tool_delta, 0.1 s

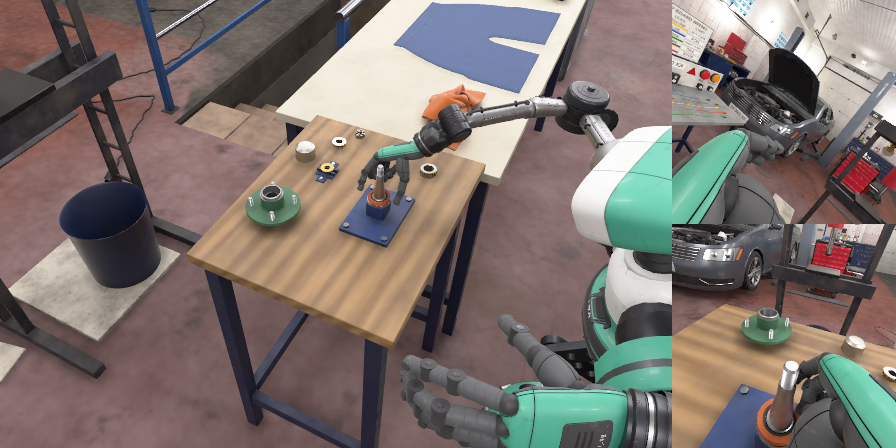R 87 839 925, -28 87 -40, -89 -7 46, 49, tips 15 5 125, 15 94 126, 6 44 75, -10 40 66, -21 39 59. L 111 440 274, -55 25 80, 84 16 52, 96, tips 15 12 123, 21 -106 124, 4 -106 125, -13 -107 122, -28 -104 102. Base. Camera 1763, -1 71 70, 100 1 0

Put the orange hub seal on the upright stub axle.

R495498449497504509488t500508500i500489500m500500500r500500500l501500500 L500501499
